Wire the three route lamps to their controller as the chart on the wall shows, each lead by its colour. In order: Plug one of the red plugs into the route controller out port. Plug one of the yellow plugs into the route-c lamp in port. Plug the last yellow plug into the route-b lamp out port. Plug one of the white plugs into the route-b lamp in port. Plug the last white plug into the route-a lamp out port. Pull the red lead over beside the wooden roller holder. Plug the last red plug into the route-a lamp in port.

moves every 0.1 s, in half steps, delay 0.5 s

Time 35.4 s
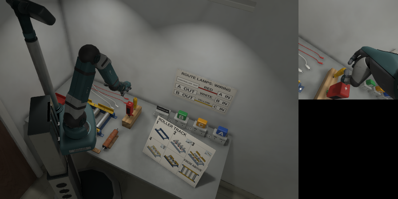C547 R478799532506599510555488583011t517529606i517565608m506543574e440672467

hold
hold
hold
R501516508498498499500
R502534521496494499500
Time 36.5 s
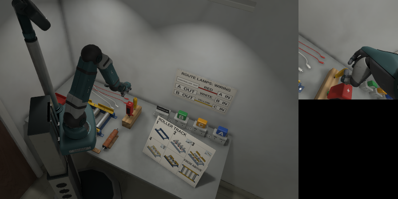C547 R478804535506599508553490584011t517529606i517565608m506543574e442674470

R505588554495488496500
R505588554492488497500
R504588552494488498500
R503588550495490496500
R503584537497492498500
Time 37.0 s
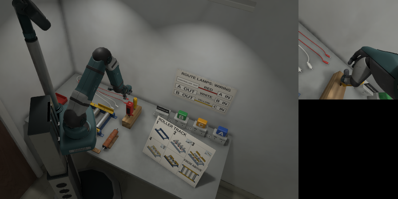C547 R479826548507600502544495590011t517529606i517565608m506543574e450691489

R501576526498494499500
R502558514
R501542506
R499522502
hold
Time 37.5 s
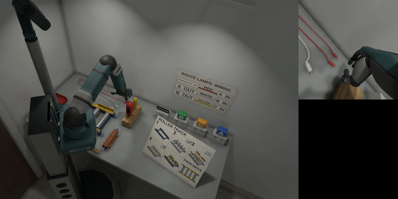C547 R481849561509600497534500594011t517529606i517565608m506543574e454713503

hold
hold
R495502504500498500500
R488508509498496499500
R479512515498494499500
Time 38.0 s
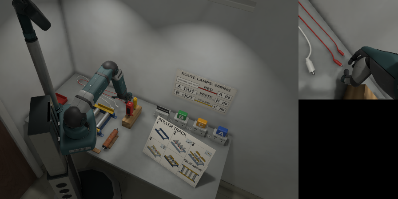C547 R481861564510599497533500595011t517529606i517565608m506543574e455727508

R475516517500492500500
R475520517501492498500
R478526513500494500500
R484526501
R490522490
R494516488
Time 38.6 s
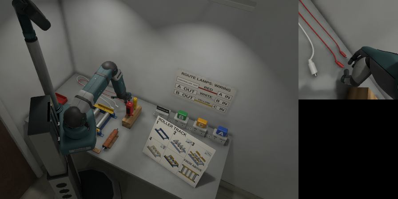C547 R479863566510599496530500595011t517529606i517565608m506543574e454728509

R499512492
R500508497
hold
hold
hold
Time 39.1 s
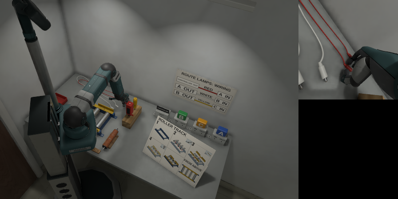C547 R474869567511599497526501596011t517529606i517565608m506543574e452733511

hold
hold
R500502497
Rt500504500i500495500
R501500498
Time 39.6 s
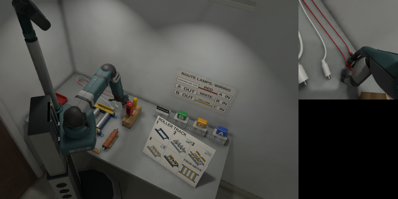C547 R474870566511599497526500596010t517529606i518565608m506543574e452735511

hold
Rt500502500i500495500
Rt500502500
Rt500498500i500495500
Rt500499500i500499500
Rt501502499i501498499m500500498
Rt501505498i501497498m500500497
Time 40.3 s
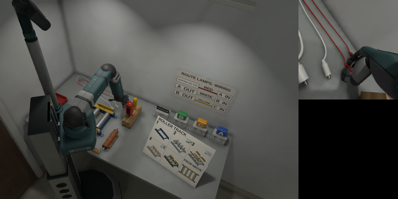C547 R474870566511599497526500596005t517532606i518561608m506543574e452735511

Rm500500497
R500502500t500506498i500495498m500500497
Rm500500497
Ri501495498m500500497
Rt501505498m500500497
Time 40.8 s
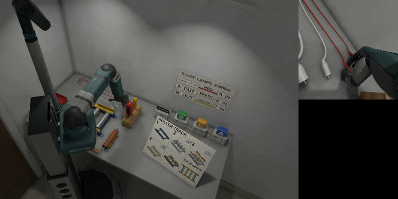C547 R474870566511599497526500596003t517533606i519557608m507543574e452734511

Rm500500497
R501496498m500500497
R500488500
R500474500m500501497
R500462500
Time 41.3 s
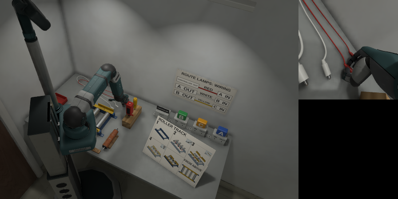C547 R474870566511599497526500596000t517534606i519556607m507544569e452735511

R501460498
R500466500
R500478500
R500488500
hold
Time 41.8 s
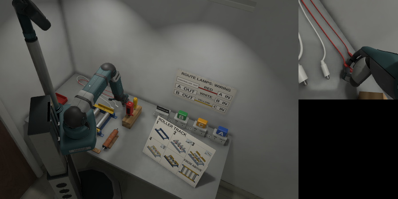C547 R474868566511599497526500596001t518535606i519556608m507544564e452732511

hold
hold
R518488503496498499500t501508496i501492495
R537472507491498498500t501512494i502489493
R560456512487498498500i502488493
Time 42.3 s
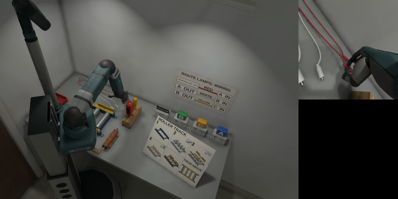C547 R474860566511599497526500596001t518535606i519556608m507545563e451725509

R577450510484498498500t501513494
R592450503481498499500i501487492
R600458489480500500500
R603474469479502502500
R600492449482506504500
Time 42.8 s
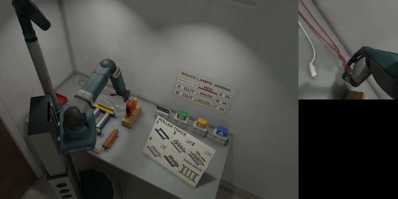C547 R479856567512599493525504597000t518535606i519556608m507545563e452724508

R592506433483506503500
R583512422484502501500
R569508417483490500500
R557502416482480497500
R541496431482472497500
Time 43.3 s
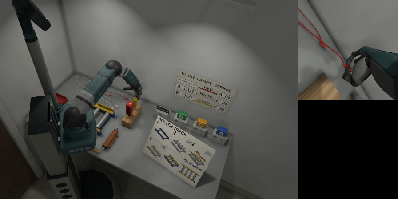C547 R503847563511596475525521594000t517536606i522556608m507545563e461721502

R526496447482468497500t503512494
R516496462484464498500
R508498469485464496500
R502498477487464498500
R501500481487464498500
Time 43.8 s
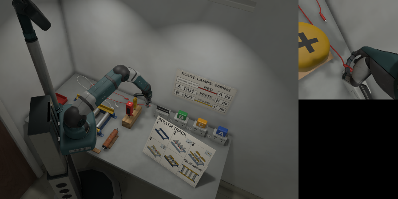C547 R521848543514591462519535592000t517536606i521556608m507545563e473722494

R501500486488464499500
R497500488487464500500
R496500489487464500500
R496502489490464500500
R497502490490464500500
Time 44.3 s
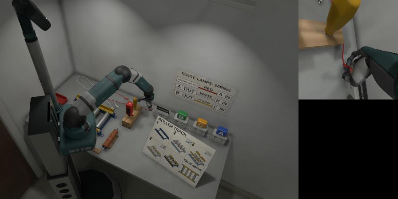C547 R525847534530585457490547587000t518536606i521556608m507545563e475721492

R497502490490464500500
R497504490490464500500
R497506490490462500500
R498506489490462503500
R500506487490464503500
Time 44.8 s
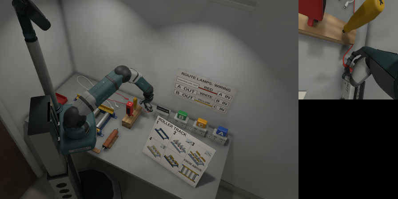C547 R525847531544581461463556574000t518536606i521556608m507545563e475721492

R505508486492466501500
R509512484493470502500
R517514483493478502500t503512494i500487491
R522514484496488502500
R516510489
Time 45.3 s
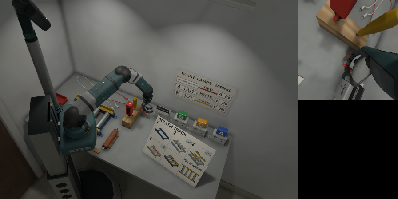C547 R524848529555578471441561552000t518536606i521556608m507545563e475721492

Ri502488492
hold
hold
hold
R510502497500498500500
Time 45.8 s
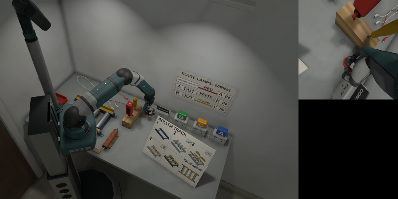C547 R528852526559578479430562536000t519535606i519556608m507545563e477724491

R519506494499498502500
R530512490498498503500
R538516489495498504500
R542522487496498505500
R541526488496498505500
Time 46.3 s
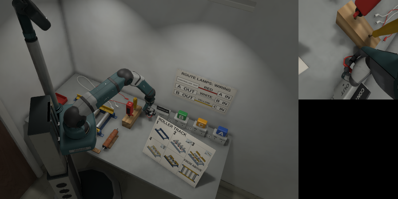C547 R529852525559578479430562536000t520535606i519556608m507545563e478725490

R536528492498498503500
R528528496499498502500
R518522499
R512516501500500500500
hold
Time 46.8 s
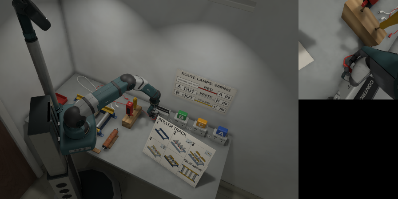C547 R537856523557579477428561533000t520535606i519555608m507545563e482733489

hold
hold
hold
R499500502499498502500
hold
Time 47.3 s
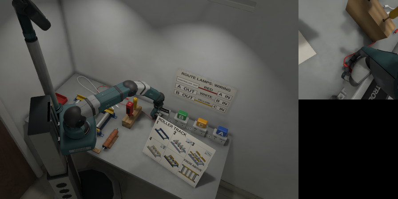C547 R543862522556580477427560531000t520535606i519556608m507545563e485744487

R501500506499498502500
R504500508
R504500508500498500500
R504500508
R504500508
R504500508t500512494
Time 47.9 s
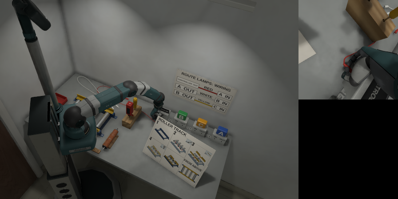C547 R543862523556580477426560530000t520535606i519556608m507545563e485745487

R504500508
R504500511500498500500
hold
hold
hold
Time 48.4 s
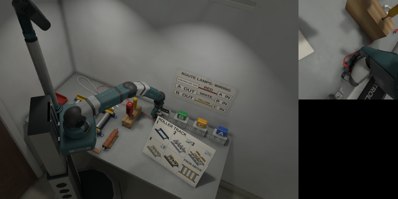C547 R544862524556580477426560529000t520535606i519556608m507545563e484747488

R503498502
R501496498500502500500t497511494
hold
R500498497
hold
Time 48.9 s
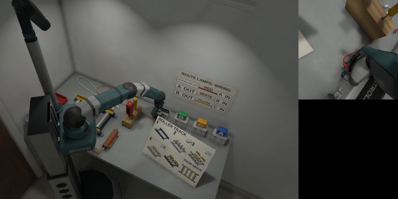C547 R544862525556580478425560529000t522536606i519556608m507545563e484748488

hold
hold
R498498496
R497498490501502498500
R496498489
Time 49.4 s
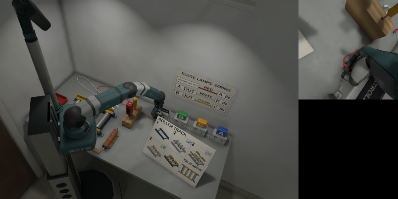C547 R544862525556580477426560529000t521536606i519556608m507545563e484747488

R497498490
R500500497
R504500505
R503500510
R504500508
R504500508500498500500
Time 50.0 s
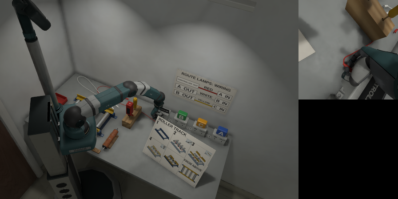C547 R544861523556580477426560530000t520536606i519556608m507545563e485745487

R504500508
R503498510
R504498511
hold
hold
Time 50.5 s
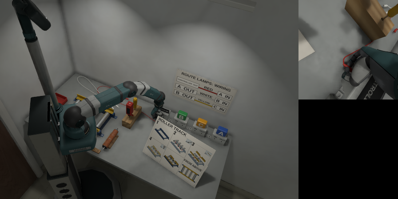C547 R544862524556580477426560530000t519536606i519556608m507545563e484746488

R503498510t497513493i503485490
R507496515501498498500t498515491i504484488
R507496518502494497500t498516491i504483488
R505494516505490494500
R505492514506488492500t499517490i503484490
